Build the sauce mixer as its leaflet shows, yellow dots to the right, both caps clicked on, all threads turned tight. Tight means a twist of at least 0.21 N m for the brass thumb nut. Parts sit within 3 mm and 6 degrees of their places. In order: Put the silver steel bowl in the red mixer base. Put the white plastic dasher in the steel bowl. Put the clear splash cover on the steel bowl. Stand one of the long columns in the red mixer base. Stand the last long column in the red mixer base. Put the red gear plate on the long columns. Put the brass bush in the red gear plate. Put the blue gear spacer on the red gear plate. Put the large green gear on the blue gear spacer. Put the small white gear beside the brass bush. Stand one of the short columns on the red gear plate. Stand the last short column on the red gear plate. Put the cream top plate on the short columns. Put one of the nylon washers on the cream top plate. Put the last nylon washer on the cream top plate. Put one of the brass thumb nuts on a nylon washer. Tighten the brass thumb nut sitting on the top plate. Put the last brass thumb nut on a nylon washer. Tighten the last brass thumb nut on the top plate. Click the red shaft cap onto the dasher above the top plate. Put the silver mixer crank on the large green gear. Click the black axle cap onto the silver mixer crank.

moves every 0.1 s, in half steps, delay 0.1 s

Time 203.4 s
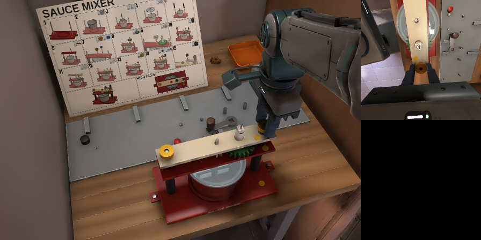C551 R540638357500600500492500600029e546547275

R502500501500606500500
R502500501500606500500
R502500501500606500500
R502500501500606500500
R502500501500604500500
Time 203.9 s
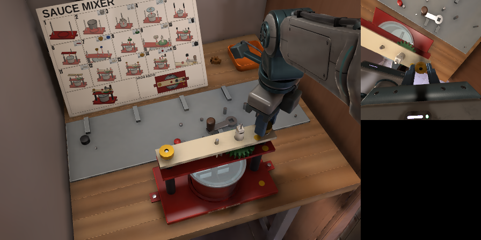C551 R540638357500600500579500561029e545547275

R502500501500604500500
R502500501500606500500
R502500501500606500500
R502500501500606500500
R503500500500606500500
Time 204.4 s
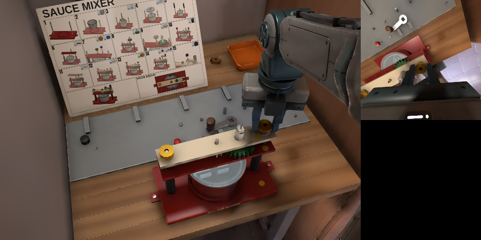C551 R540638357500600500595500468029e545547275

R503500500500606500500
R503500500500606500500
R503500500500606500500
R503500500500606500500
R503500500500606500500
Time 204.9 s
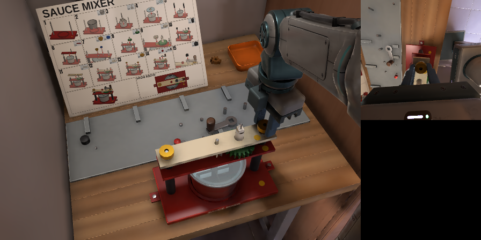C551 R540638357500600500525500403029e545547275

R503500500500606500500
R503500500500606500500
R503500500500606500500
R503500500500604500500
R503500500500602500500
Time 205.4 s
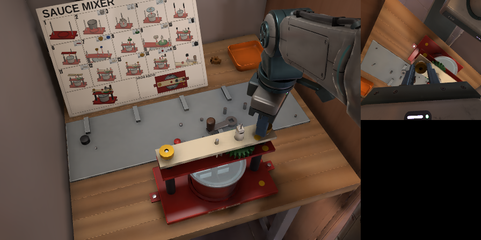C551 R540638357500600500432500426029e545547275

R503500500500570500500
R503500500500528500500
R503500500500506500500
hold
R500500500
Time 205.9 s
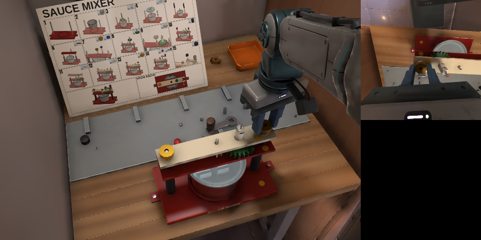C551 R540639357500600500408500460029e545547275

hold
hold
hold
R500500500500500500510
R501500498500500500509
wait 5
R502500501500472500500
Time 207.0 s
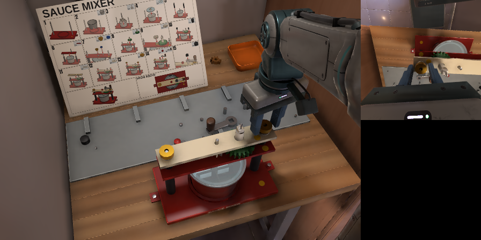C551 R540639357500600500408500460038e545547275

R502500501500430500500
R500500500500402500500
R500500500500394500500
R500500500500394500500
R500500500500394500500
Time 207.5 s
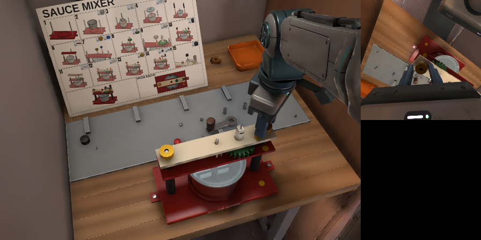C551 R540639357500600500451500413038e545547275

R500500500500394500500
R500500500500396500500
R500500500500396500500
R500500500500394500500
R500500500500394500500
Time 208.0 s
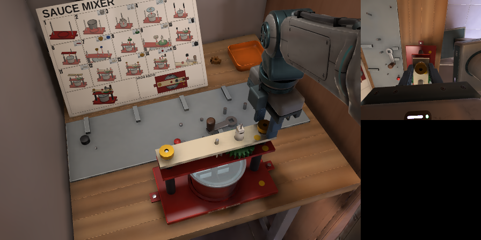C551 R540639357500600500554500416038e545547275

R500500500500394500500
R500500500500394500500
R500500500498394499500
R500500500498396499500
R502500501500396500500
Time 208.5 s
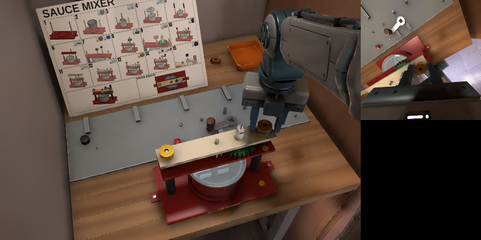C551 R540639357500600500600500499038e545547276

R501500498500394500500
R501500498500394500500
R500500500500394500500
R500500500500394500500
R500498500500394500500
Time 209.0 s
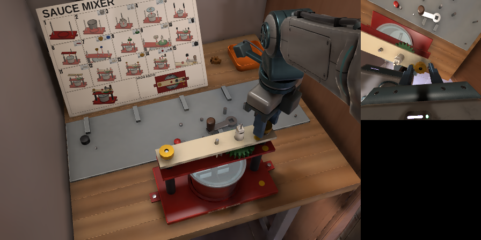C551 R540639357500600500555500583038e546547275

R500498500500394500500
R502500501500396500500
R500500500500396500500
R500500500500394500500
R500500500500394500500
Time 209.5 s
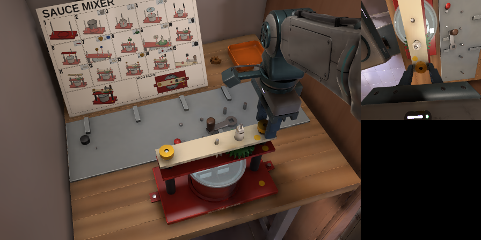C551 R540638357500600500461500592038e546547275

R500500500500394500500
R500500500502394501500
R500500500502422501500
R500500500500466500500
R500500500500492500500
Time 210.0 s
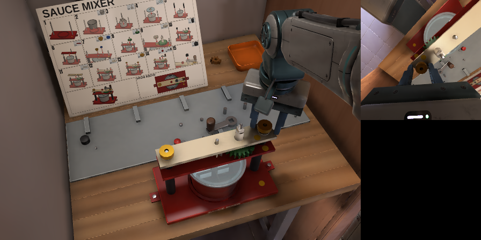C551 R540639357500600500405500532038e546547275

R500500500500500500462
hold
hold
hold
hold
R503500500500528500500
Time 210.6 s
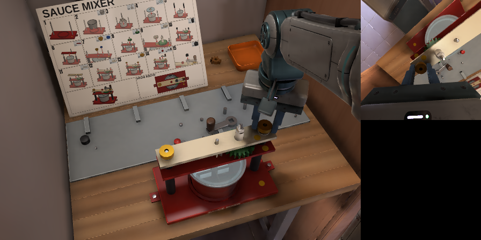C551 R540639357500600500405500531029e546547275

R503500500500570500500
R503500500500598500500
R503500500500606500500
R503500500500606500500
R503500500500608500500
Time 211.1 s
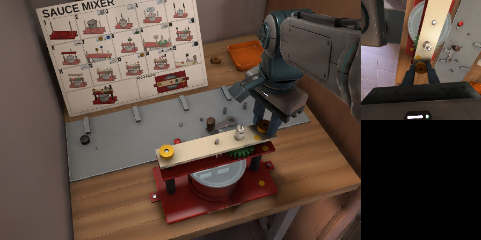C551 R540639357500600500450500586029e546547275

R503500500500608500500
R503500500500608500500
R503500500500608500500
R503500500500608500500
R503500500500606500500
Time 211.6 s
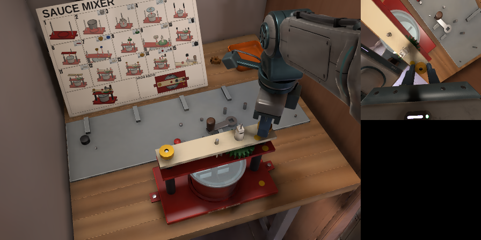C551 R540639357500600500554500584029e546547275

R503500500500606500500
R503500500500608500500
R503500500500608500500
R503500500500608500500
R503500500500608500500
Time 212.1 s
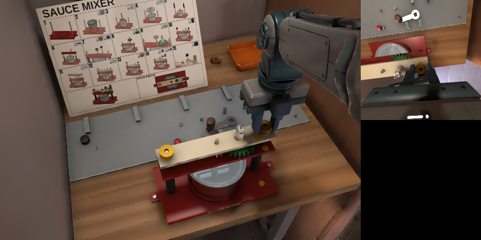C551 R540639357500600500600500502029e545547275

R503500500500608500500
R503500500500606500500
R503500500500606500500
R503500500500608500500
R503500500500608500500
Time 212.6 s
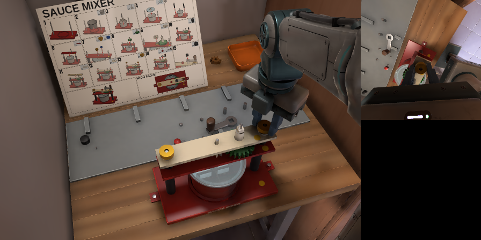C551 R540639357500600500557500418029e545547276

R503500500500608500500
R503500500500608500500
R503500500500608500500
R503500500500608500500
R503500500500608500500
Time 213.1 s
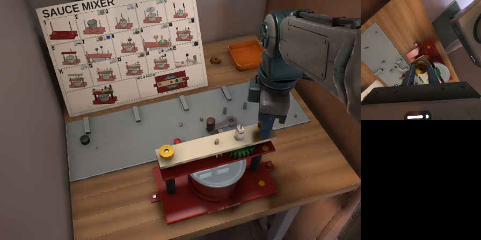C551 R540639357500600500462500408029e545547276

R503500500500608500500
R503500500500606500500
R503500500500580500500
R503500500500538500500
hold
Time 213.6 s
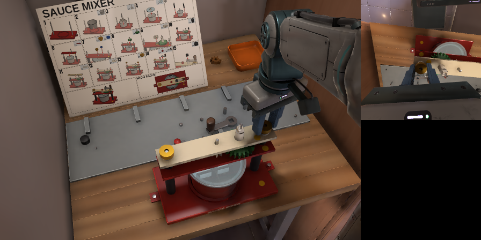C551 R540639357500600500409500458029e545547276

hold
R503500500500502500510
R503500500500502500509
hold
hold
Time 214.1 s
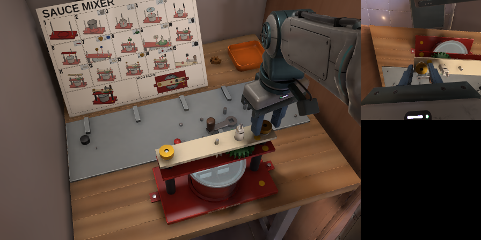C551 R540639357500600500409500459038e545547276

R499500502500490500500
R500500500500452500500
R500500500500414500500
R500500500500396500500
R500500500500394500500
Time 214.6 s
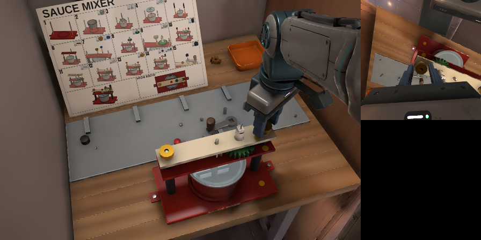C551 R540639357500600500443500418038e545547276

R500500500500394500500
R500500500500394500500
R500500500500394500500
R500500500500394500500
R500500500500394500500
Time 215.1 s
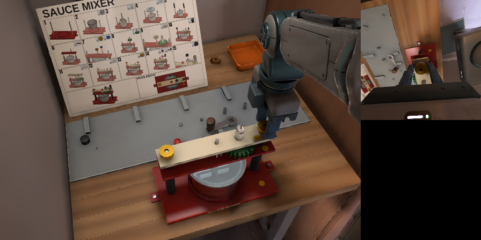C551 R540639357500600500528500404038e545547276

R500500500500396500500
R500500500500396500500
R500500500500394500500
R500500500500394500500
R500500500500394500500
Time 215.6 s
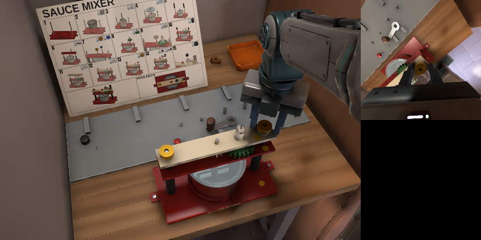C551 R540639357500600500598500480038e545547276

R500500500500394500500
R500500500500394500500
R500500500500394500500
R500500500500394500500
R500498500500396500500
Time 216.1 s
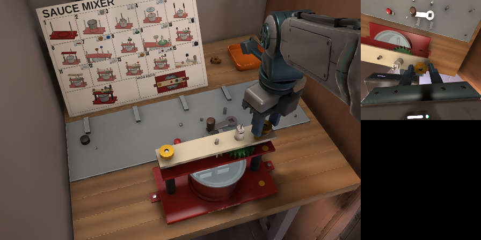C551 R540639357500600500577500564038e546547276

R500498500501396498500
R500500500501394498500
R500500500500394500500
R502500501500394500500
R502500501500394500500
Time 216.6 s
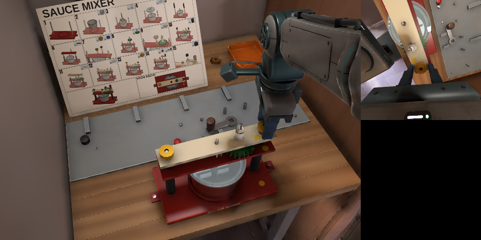C551 R540639357500600500479500598038e546547275

R500500500500394500500
R500500500500394500500
R500500500500396500500
R500500500500406500500
R500500500500442500500
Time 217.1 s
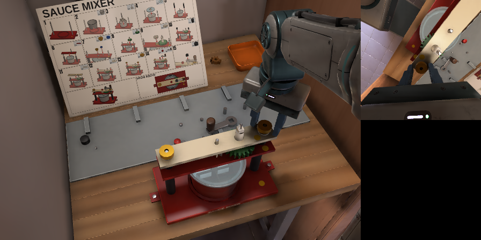C551 R540639357500600500408500539038e546547276

hold
hold
R500500500500500500462
hold
hold
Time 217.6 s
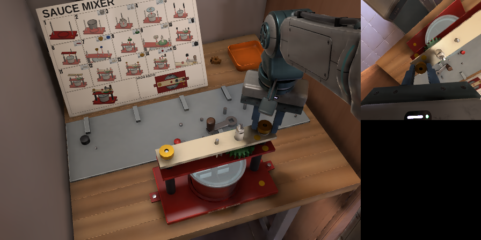C551 R540639357500600500405500530029e546547276

hold
R501500498500510500500
R501500498500548500500
R501500498500588500500
R501500498500604500500
R501500498500606500500
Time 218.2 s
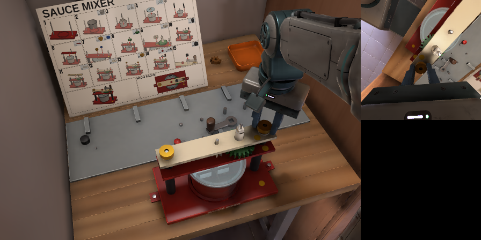C551 R540639357500600500426500568029e546547276

R501500498500606500500
R501500498500606500500
R501500498500606500500
R500500500500606500500
R502500501500606500500
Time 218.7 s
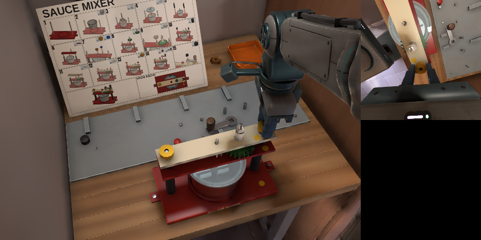C551 R540639357500600500517500599029e546547275

R502500501500604500500
R502500501500604500500
R502500501500606500500
R502500501500606500500
R502500501500606500500
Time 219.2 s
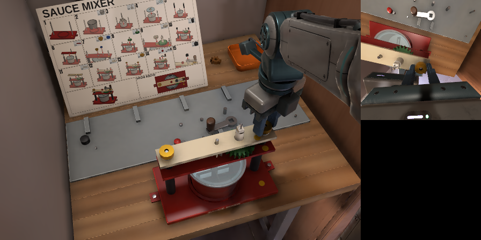C551 R540639357500600500591500541029e546547275

R502500501500606500500
R502500501500606500500
R502500501500606500500
R502500501500600500500
R503500500500584500500
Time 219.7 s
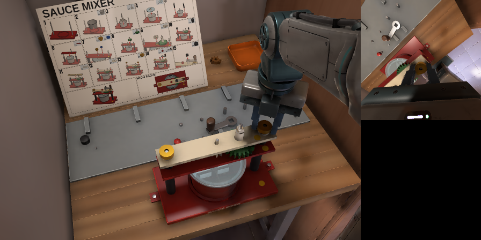C551 R540639357500600500584500446029e545547276

R504500501500568500500
R504500501500560500500
R504500501500560500500
R503500500500560500500
R503500500500560500500
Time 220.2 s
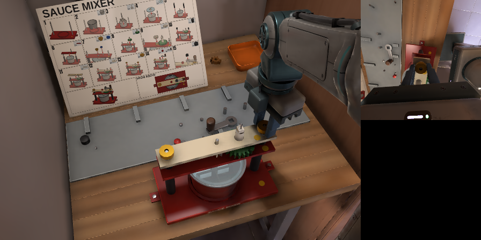C551 R540639357500600500537500407029e545547276

R503500500500560500500
R503500500500556500500
R503500500500542500500
R503500500500528500500
R500500500500492500500
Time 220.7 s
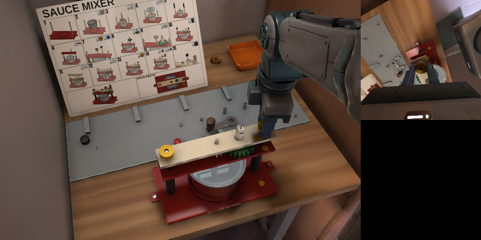C551 R540639357500600500492500400029e545547276

hold
hold
hold
hold
R500500500500514500500
R500500500500528500500
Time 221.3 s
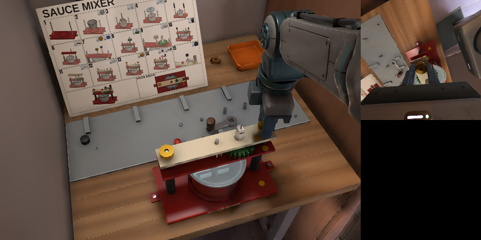C551 R540639357500600500497500400029e545547276

R500500500500524500500
hold
hold
R500500500500502500510
R500500500500502500508
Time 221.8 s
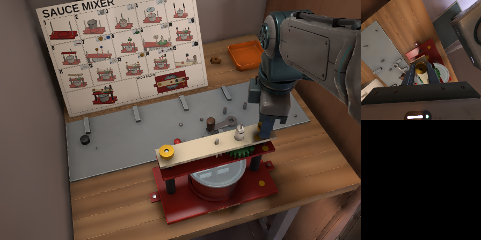C551 R540639357500600500484500401030e545547276

hold
hold
hold
hold
R499478502
R494458510
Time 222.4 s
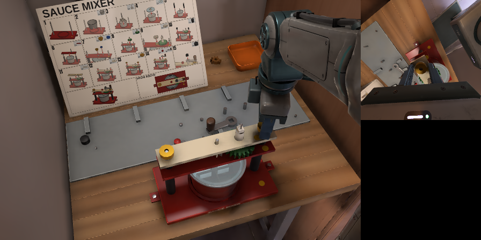C551 R540637357500600500483500401037e545547275

R476462535500502500500
R455484562500502500492
R441514573500504500500
R434536565
R429550553500504500500
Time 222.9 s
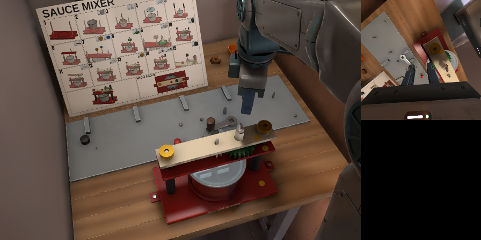C551 R530635370500600500481500402029e543548285

R425556541
R423562529502504501500
R423564519
R424566509502502501500
R425568502500504500500
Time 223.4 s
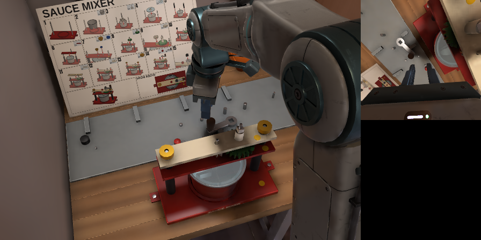C551 R507653379500600500478500403029e533554305

R429570494
R437570491502502501500
R457560492
R477546493
R490524497
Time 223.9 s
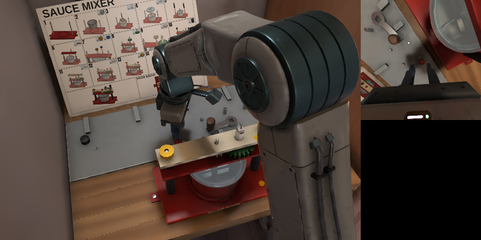C551 R493669378500600500476500403029e525559314

hold
R500500500
hold
R502504501
R500522500500502500500
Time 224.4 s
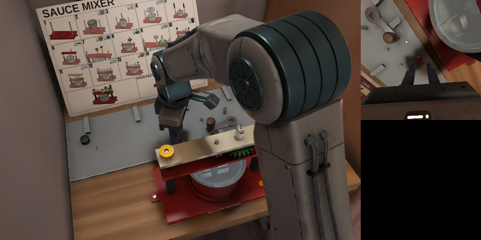C551 R493671378500600500476500403029e525559314

R500542500
R502542501
R502528501
R501514498
hold
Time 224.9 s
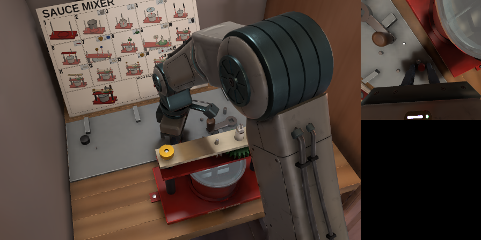C551 R493679378500600500475500403029e523562318

hold
R502498501500500500471
hold
R500500500
hold
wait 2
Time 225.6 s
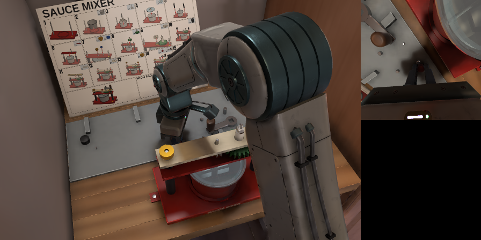C551 R493679378500600500475500403017e523562318

R500478500
R501452498
R506426492500496500500
R513414485498492499500
R521408476498486499500
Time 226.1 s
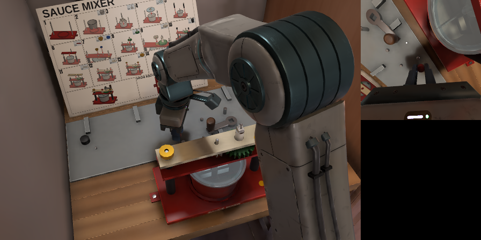C551 R494665376500600500478500402017e527557310

R529410466500482500500
R533416458500478500500
R539422451498474499500
R543428447498470499500
R545432444498470499500
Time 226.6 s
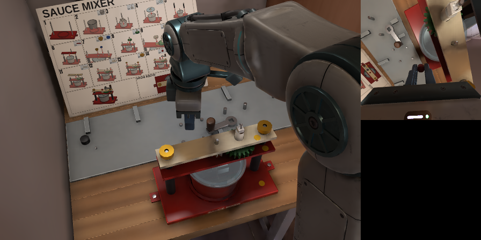C551 R502644366500600501497501400017e535550295

R549438442498468499500
R549446442498468499500
R539464451498474499500
R527484465498480499500
R514496483
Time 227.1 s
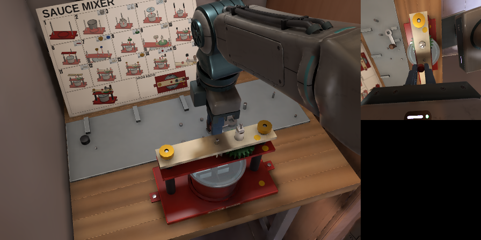C551 R515631350500600500525500403017e545547272

hold
hold
hold
R500518500
R500534500500500503500
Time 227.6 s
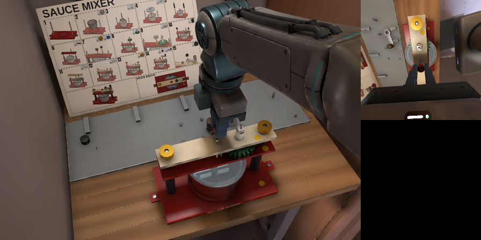C551 R515632350501600500526500404017e545547272

R500534500
R500526500
R498522499
R500520500
R500516500
